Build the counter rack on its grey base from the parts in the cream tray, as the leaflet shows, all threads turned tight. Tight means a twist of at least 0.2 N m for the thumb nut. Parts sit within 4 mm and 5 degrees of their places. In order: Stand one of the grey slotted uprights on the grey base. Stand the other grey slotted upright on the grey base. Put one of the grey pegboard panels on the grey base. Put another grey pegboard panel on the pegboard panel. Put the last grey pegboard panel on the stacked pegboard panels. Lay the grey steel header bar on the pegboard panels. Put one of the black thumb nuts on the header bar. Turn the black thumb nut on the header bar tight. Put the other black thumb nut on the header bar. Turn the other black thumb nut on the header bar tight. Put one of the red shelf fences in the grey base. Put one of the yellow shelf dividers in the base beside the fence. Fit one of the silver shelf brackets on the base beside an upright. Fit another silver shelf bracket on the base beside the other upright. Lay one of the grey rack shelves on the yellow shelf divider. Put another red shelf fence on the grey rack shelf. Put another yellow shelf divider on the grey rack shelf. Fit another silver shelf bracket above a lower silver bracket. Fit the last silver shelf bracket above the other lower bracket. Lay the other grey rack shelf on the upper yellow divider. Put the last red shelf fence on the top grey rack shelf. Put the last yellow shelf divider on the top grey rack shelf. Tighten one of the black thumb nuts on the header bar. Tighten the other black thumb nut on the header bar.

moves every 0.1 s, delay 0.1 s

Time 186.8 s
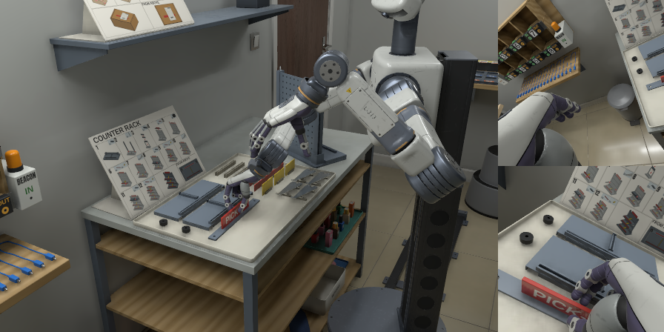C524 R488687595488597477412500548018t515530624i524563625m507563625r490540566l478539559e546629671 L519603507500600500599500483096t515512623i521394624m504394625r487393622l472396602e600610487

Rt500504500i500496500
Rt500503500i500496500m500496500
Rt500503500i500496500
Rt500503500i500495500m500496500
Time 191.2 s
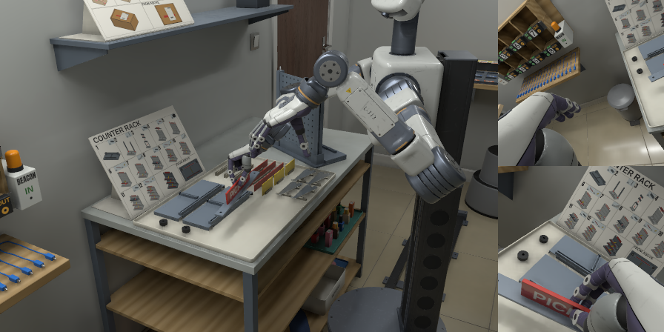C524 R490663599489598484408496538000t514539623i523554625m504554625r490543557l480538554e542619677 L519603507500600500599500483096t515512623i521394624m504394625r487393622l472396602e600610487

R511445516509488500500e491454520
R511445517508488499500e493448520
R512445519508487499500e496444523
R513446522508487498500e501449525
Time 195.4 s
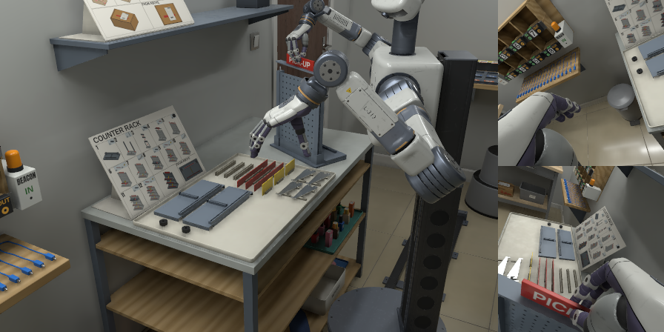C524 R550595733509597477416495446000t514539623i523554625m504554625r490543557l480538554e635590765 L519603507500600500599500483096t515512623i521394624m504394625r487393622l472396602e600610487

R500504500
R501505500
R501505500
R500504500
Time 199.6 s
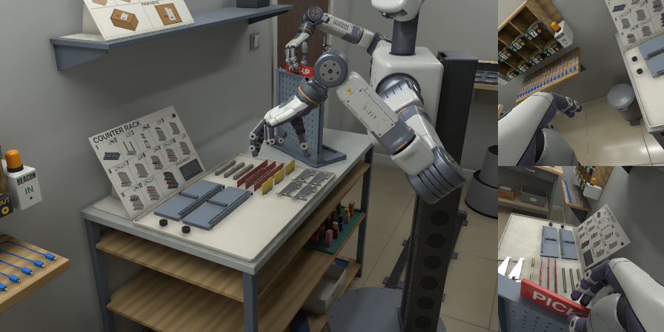C524 R549603733510596474416494446017t515531625i524563625m506563626r490540566l478539559e639589765 L519603507500600500599500483096t515512623i523395624m506394625r490460570l479462563e600610487

R500495500 Lt500487501i501514501m500512500
R500489500 Lt500487500i501511500m500512500
R500484500 Lt500488500i500511500m500512500
R500481499 L502502499t500487500i500511500m500512500
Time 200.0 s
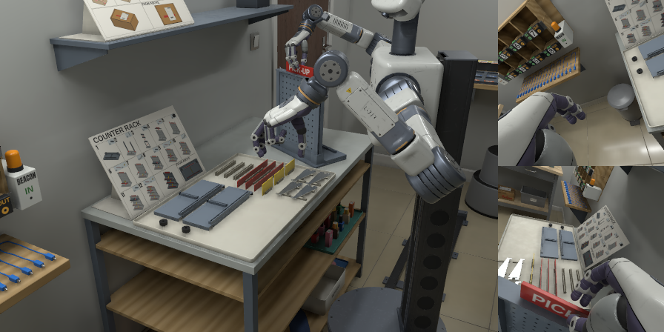C524 R550600733510596473416494446017t515531625i524563625m506563626r490540566l478538559e638590765 L519603507500600500599500483070t515496624i524412626m506410625r490459566l479461560e600610487

R501480497499501501500 L504505497499500501500t500487500i500511500m500512500
R502482494498503502500 L509511492498500502500t500497500i500501500m500502500
R504485492497504502500 L513518488497500503500t501487498i499507499m500506499r500500498l500500498
R506489491496506503500 L518528483497500504500t500497500i500503500m500505500r500501500l500500499
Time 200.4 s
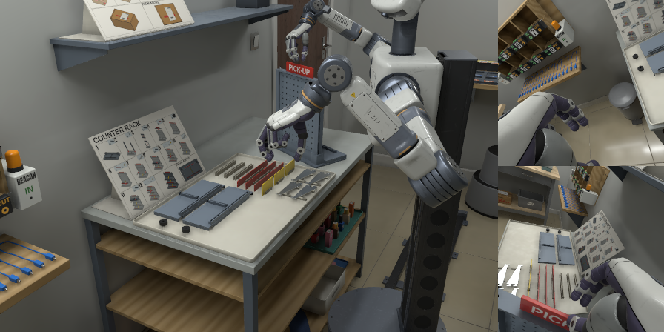C524 R550593731507596472415491448017t515531625i524563625m506563626r490540566l478539559e635590765 L521606505498600498599501483048t515484624i524422626m506420625r490459566l479461560e602612487

R508492491495508503500 L520536481496499505500i500503500m500505500r500500501l500500501
R511495494495510503500 L520544480496497505500t500492499i500505499m500505499r499500500l501500500
R512496498497511502500 L518546482497496505500t500501500i501500500m500501500r500500501l500500501
R512498502498510502500 L514544485498495504500i500499500m500499500e534533523
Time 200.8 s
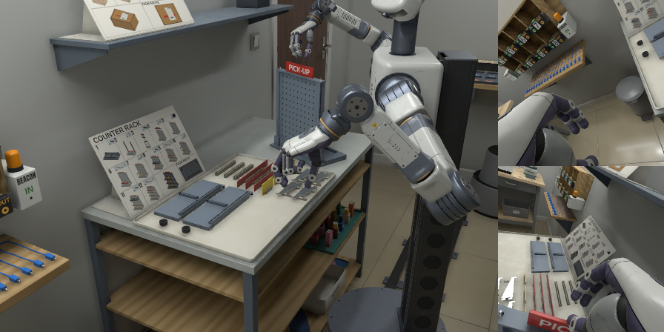C524 R553589728500594466410485459017t515531625i524563625m506563626r490540566l478539559e643588764 L528620497492599493599507486033t515476624i523428625m506427625r490460566l479461559e613627492

R510499504499509501500e522498493 L510539488499494503500e529525521
R507500505499507500500 L506530491499495502500
R504500504500505500500 L503519495499496501500
L501509498
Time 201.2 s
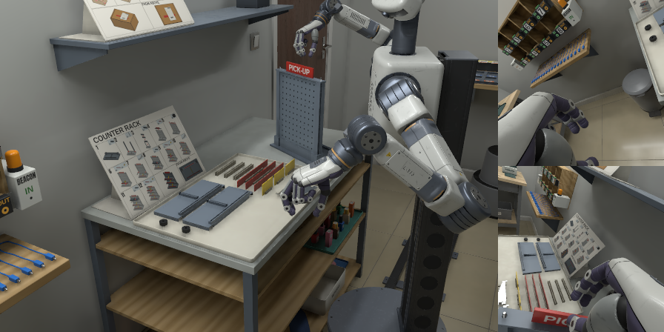C524 R557589730495593465406484470017t515531625i524563625m506563626r490540566l478539559e653587761 L532635492488599491599511493040t515481624i524426625m506425625r490460566l478461560e626638501

L500503499500499500500
hold
L500500500
hold
B500500497
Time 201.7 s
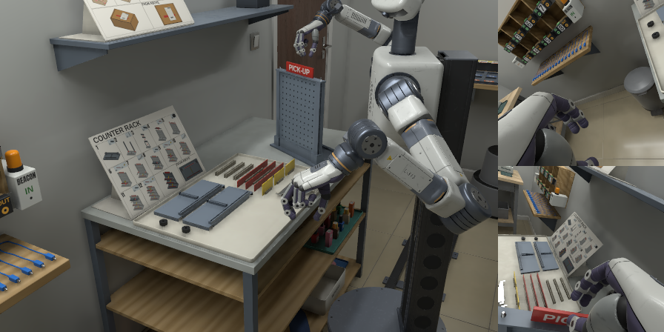C524 R557589730495594465406484471017t515531625i524563625m506563626r490540566l478539559e653587760 L532636492488599490599511494040t515481624i524426625m506425625r490460566l478461560e626639502

B500499488
B499497475
R501501501 B498495461
B498493449
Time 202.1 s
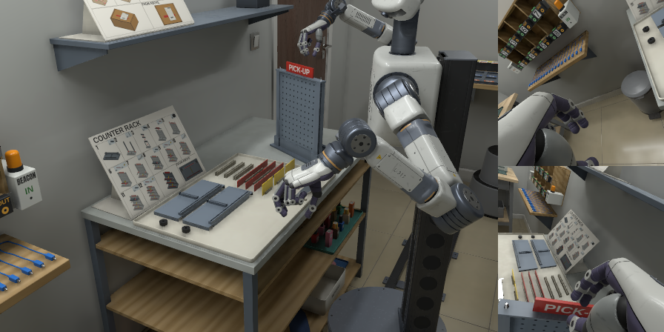C524 R562589734493594466404484475017t515531625i524563625m506563626r490540566l478539559e658587760 L526636498488599491599511489040t515481624i524426625m506425625r490460566l478461560e622639503

B498492439
B498491431
B498491427
B499490424
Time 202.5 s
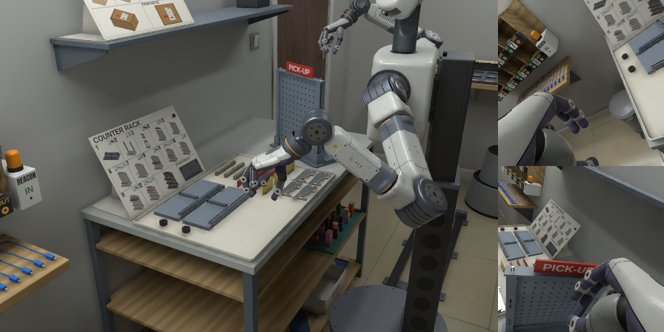C524 R586589748487594467402484494017t515531625i524563625m506563626r490540566l478539559e683587756 L506636523486599493595511471040t515481624i524426625m506425625r490460566l478461560e603639509

B499490424
B499490425
B501491431
B501492439
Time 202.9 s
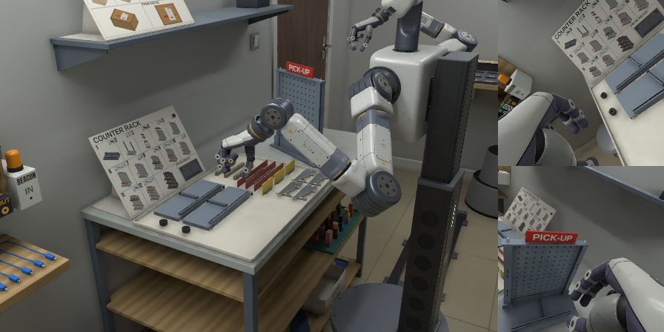C524 R617589759480594471403484516017t515531625i524563625m506563626r490540566l478539559e714587745 L488636558485599497586511450040t515481624i524426625m506425625r490460566l478461560e579639522

B500494448
B501495459
B501497472
B501498486
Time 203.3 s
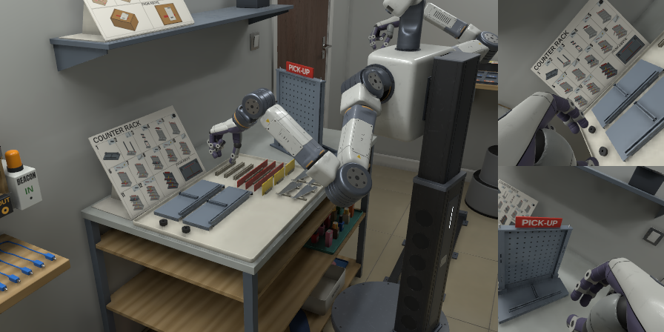C524 R637589763476594474406483530017t515531625i524563625m506563626r490540566l478539559e732587733 L481636582485599499578511438040t515481624i524426625m506425625r490460566l478461560e564639535

hold
hold
hold
hold
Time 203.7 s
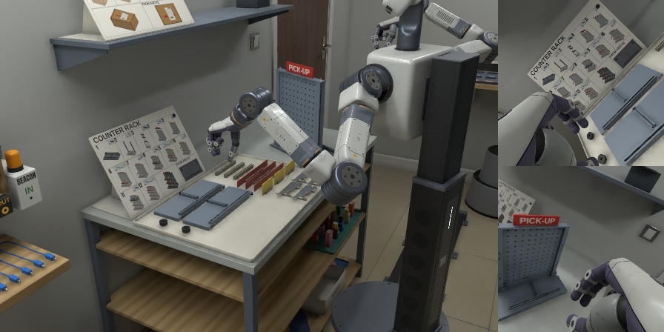C524 R638589763475594475406484531017t515531625i524563625m506563626r490540566l478539559e735587732 L480636584485599499577511437040t515481624i524426625m506425625r490460566l478461560e562639537

hold
hold
hold
hold
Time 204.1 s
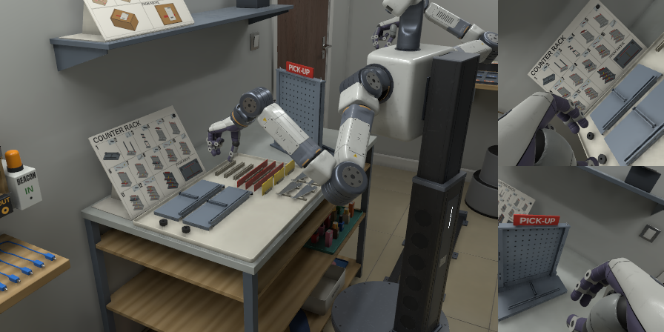C524 R638589763475594475406484531017t515531625i524563625m506563626r490540566l478539559e735587732 L480636584485599499577511437040t515481624i524426625m506425625r490460566l478461560e562639537

L500501500
R502500500500501500500 L499505499500499500500
R504500501500503499500 L497512497501497500500
R509501502501507498500 L494524494501493500500
R512503504501510497500 L491536492502490500500
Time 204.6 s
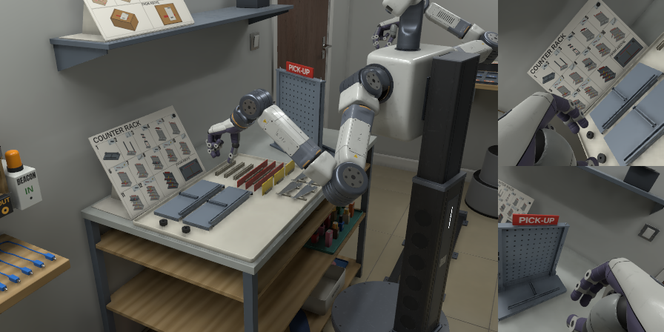C524 R639589763475594475407484532017t515531625i524563625m506563626r490540566l478539559e735586731 L479638584485599499578511439040t515481624i524426625m506425625r490460566l478461560e563640538

R515505505502513495500 L486546490502486499500
R515507507503514494500 L481550490502483498500
R513509508504515493500 L475551491502482497500
R510511508504515492500 L472550492502481496500
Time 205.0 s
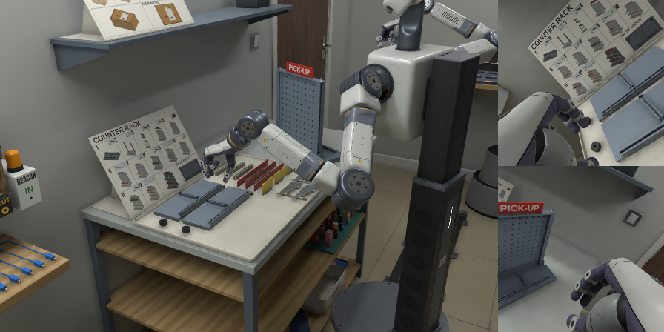C524 R645591765478596481412489547017t515531625i524563625m506563626r490540566l478539559e739585725 L474654580487599499588511454040t515481624i524426625m506425625r490460566l478461560e569646541

R506512507504514491500 L468546493502481495500
R503511507505514491500 L466542493502481495500
R501511507505512491500 L465537493501482496500
R499509506505511492500 L467532493501483496500
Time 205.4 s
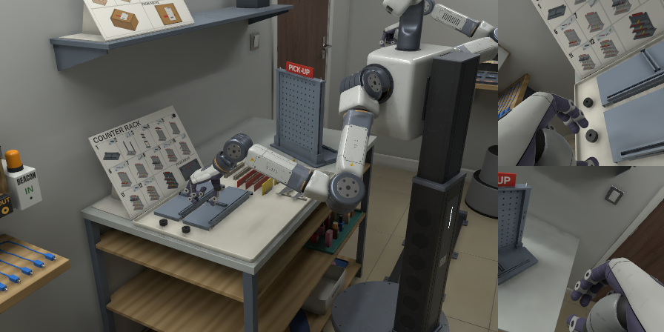C524 R648596769486599490422495563017t515531625i524563625m506563626r490540566l478539559e740581721 L463673577494600500597506478040t515481624i524426625m506425625r490460566l478461560e563650546

R498508504504509493500 L472525494500486496500
R498506503503507495500 L477518495500489497500
R498504502502504497500 L485511497500493498500
R499503501501502498500 L492506498500496499500
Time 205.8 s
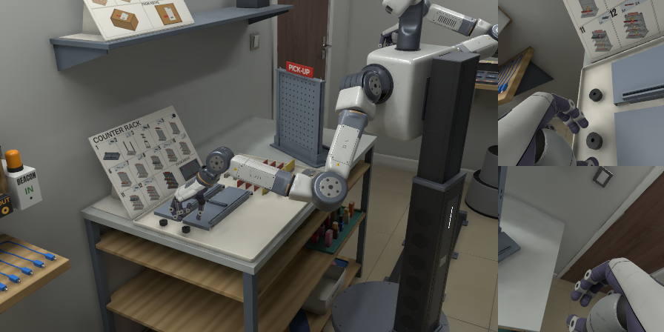C524 R648599771495600497431498572017t515531625i524563625m506563626r490540566l478539559e739579723 L451684575499600500600501497040t515481624i524426625m506425625r490460566l478461560e554652552

R500501500501501499500 L497502499
hold
hold
L500500500
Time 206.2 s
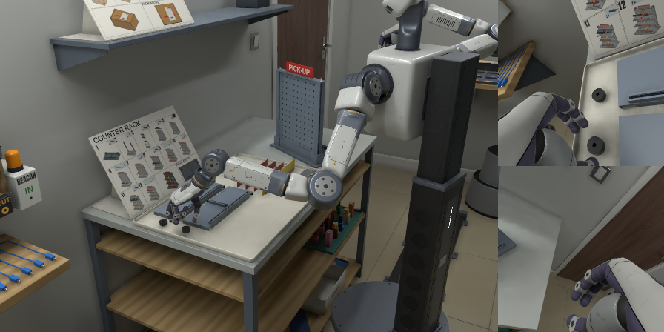C524 R647599771496600499432498574017t515531625i524563625m506563626r490540566l478539559e738579724 L449685574500600500600500501040t515481624i524426625m506425625r490460566l478461560e552652553

hold
L500502500
L500505500
L500509501
L500512501
L500514500
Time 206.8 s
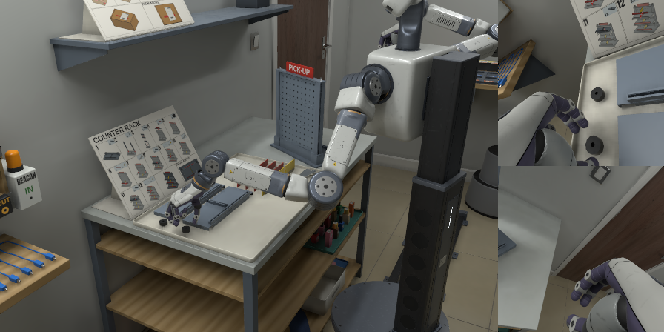C524 R647599771496600499432498573017t515531625i524563625m506563626r490540566l478539559e738579724 L449687574500600500600500500040t515481624i524426625m506425625r490460566l478461560e552652553

L500513500
L500511500
L500508500
L500505500
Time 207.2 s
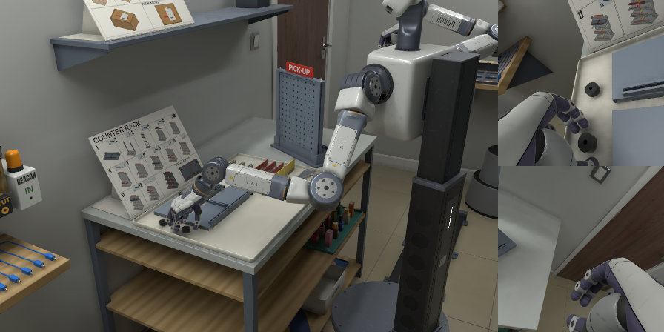C524 R647599771496600499432498573017t515531625i524563625m506563626r490540566l478539559e738579724 L449692574500600500600500500040t515481624i524426625m506425625r490460566l478461560e553654554

hold
hold
hold
Lt500495500i500505500m500504500
hold
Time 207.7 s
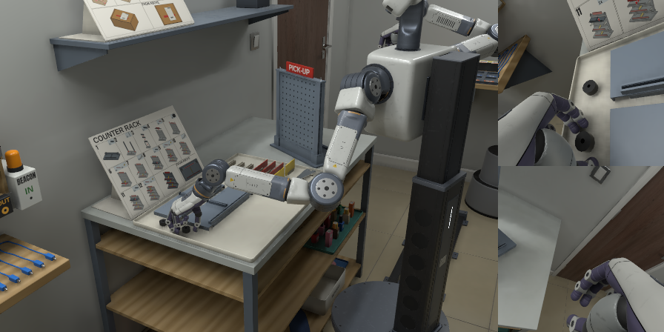C524 R647599771496600499432498573017t515531625i524563625m506563626r490540566l478539559e738579724 L449693574500600500600500500040t515481624i524426625m506425625r490460566l478461560e553654555

Lm500504500
Lt500497500i500505500m500504500
Lt500497500m500504500
Lt500497500i500505500m500504500
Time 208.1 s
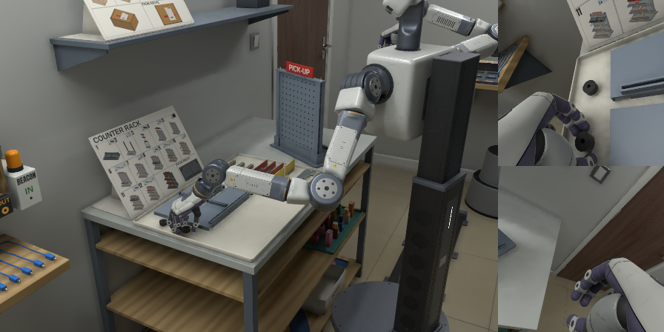C524 R647599771496600499432498573017t515531625i524563625m506563626r490540566l478539559e738579724 L449693574500600500600500500027t515475624i524434625m506432625r490460566l478461560e553654555

Lt500497500i500505500m500504500
Lt499497500i500505500m500504500
Lt500501500i500500499m500504500
Lt500501500i500499500m500504500
